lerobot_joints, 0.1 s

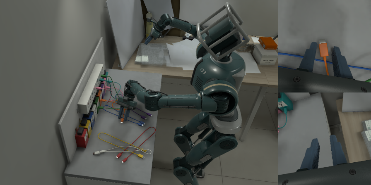R joints 36 79 -11 116 75 -86 28, 461 -409 261, 57 0 -82, 0 -100 1, 22. L joints 85 5 -112 69 68 -93 137, 542 108 21, 21 53 -82, 93 -37 0, 30. Torso joints 383. Base. Camera 318 1189 1175, 9 -75 -65, -99 -13 2
{"right_j1.pos": 35.6, "right_j2.pos": 78.7, "right_j3.pos": -11.1, "right_j4.pos": 116.4, "right_j5.pos": 75.2, "right_j6.pos": -86.0, "right_j7.pos": 27.8, "right_grip.pos": 20, "left_j1.pos": 85.0, "left_j2.pos": 5.1, "left_j3.pos": -111.5, "left_j4.pos": 68.8, "left_j5.pos": 68.3, "left_j6.pos": -92.9, "left_j7.pos": 136.6, "left_grip.pos": 27, "t1.pos": 383.0, "forward.pos": 0.0, "left.pos": 0.0, "turn_left.pos": 0.0}

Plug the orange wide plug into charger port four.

{"right_j1.pos": 35.6, "right_j2.pos": 78.7, "right_j3.pos": -11.1, "right_j4.pos": 116.4, "right_j5.pos": 75.1, "right_j6.pos": -86.0, "right_j7.pos": 27.8, "right_grip.pos": 20, "left_j1.pos": 84.3, "left_j2.pos": 4.8, "left_j3.pos": -111.7, "left_j4.pos": 68.2, "left_j5.pos": 67.9, "left_j6.pos": -92.5, "left_j7.pos": 136.6, "left_grip.pos": 27, "t1.pos": 383.0, "forward.pos": 0.2, "left.pos": -0.1, "turn_left.pos": 0.0}
